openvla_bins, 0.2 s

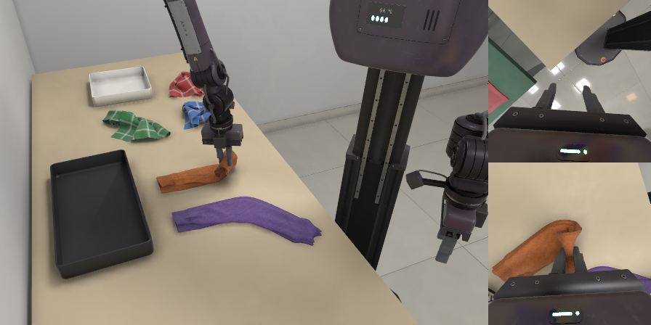R -55 -4 1255, 7 79 60, 98 5 -18, 14. L 390 162 825, 1 80 60, 39 -55 74, 52. Base. Camera 803, 0 -80 -60

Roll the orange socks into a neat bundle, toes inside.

121 125 128 121 130 101 25 128 128 128 128 128 128 122 128 128 128
